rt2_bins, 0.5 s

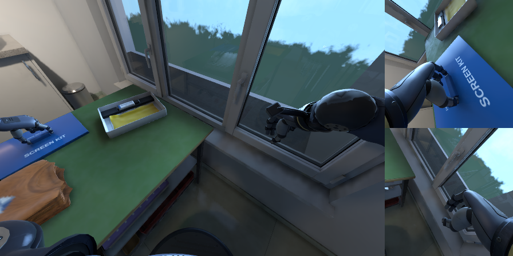R 460 -211 152, 0 0 -100, 100 0 0, 22, tips 15 28 124, 23 66 125, 6 66 126, -10 40 66, -22 39 59. L 429 745 28, 10 18 -98, -85 52 1, 43, tips 15 -8 125, 15 -87 126, 6 -44 65, -9 -40 58, -21 -40 53. Base. Camera 130 11 502, 68 10 -72, 14 -99 0

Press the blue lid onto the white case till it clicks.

0 128 128 128 128 128 128 195 128 128 128 128 128 128 128 128 128 128 128 128 128 128 128 128 128 140 128 128 128 179 128 128 128 128 128 128 128 127 126 127 127 127 128 127 127 128 128 128
